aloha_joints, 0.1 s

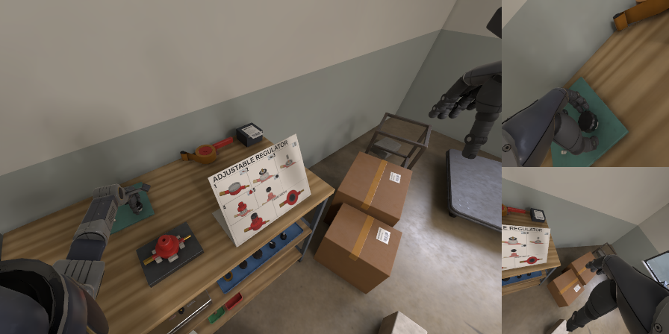R joints 47 96 -37 93 71 -115 34, 481 -256 577, 0 0 -100, 100 0 0, 96, tips 15 -12 123, 21 106 124, 4 106 125, -13 107 122, -28 104 102. L joints 60 46 -47 36 30 -37 5, 525 601 42, 0 0 -100, -81 -59 0, 54, tips 15 -12 124, 23 -81 125, 6 -81 125, -10 -40 66, -21 -39 60. Torso joints 775. Base. Head 12 44. Camera 115 18 780, 70 15 -70, 21 -98 0
[1.044, 0.798, -0.817, 0.635, 0.520, -0.650, 0.082, 0.57, 0.015, -0.012, 0.124, 0.023, -0.081, 0.125, 0.006, -0.081, 0.125, -0.010, -0.040, 0.066, -0.021, -0.039, 0.060, 0.824, 1.677, -0.641, 1.627, 1.235, -2.009, 0.597, 1.00, 0.015, -0.012, 0.123, 0.021, 0.106, 0.124, 0.004, 0.106, 0.125, -0.013, 0.107, 0.122, -0.028, 0.104, 0.102, 0.775, 0.000, 0.000, 0.000, 0.211, 0.769]

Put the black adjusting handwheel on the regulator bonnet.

[1.045, 0.798, -0.817, 0.636, 0.520, -0.650, 0.083, 0.49, 0.015, -0.017, 0.124, 0.023, -0.076, 0.125, 0.006, -0.076, 0.125, -0.010, -0.040, 0.065, -0.021, -0.039, 0.060, 0.824, 1.677, -0.641, 1.627, 1.235, -2.009, 0.597, 1.00, 0.015, -0.012, 0.123, 0.021, 0.106, 0.124, 0.004, 0.106, 0.125, -0.013, 0.107, 0.122, -0.028, 0.104, 0.102, 0.775, 0.000, 0.000, 0.000, 0.210, 0.768]
